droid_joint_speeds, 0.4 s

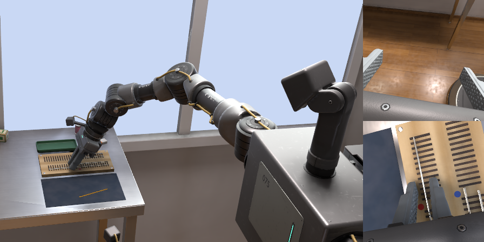R joints 85 83 -117 64 -31 19 82, 448 -769 848, 48 0 -88, 0 -100 0, 18. L joints 84 30 -69 111 -61 3 -103, 509 2 1081, 10 -73 -68, -99 3 -17, 110. Torso joints 739. Camera 726 912 1993, -31 -82 -49, -95 30 11

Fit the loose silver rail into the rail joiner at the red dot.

[0.23, 0.16, 0.14, 0.14, -0.37, -0.10, -0.18, 0.70, 0.00, 0.00, 0.00, 0.00, 0.00, 0.00, 0.00, 0.00, 0.000]
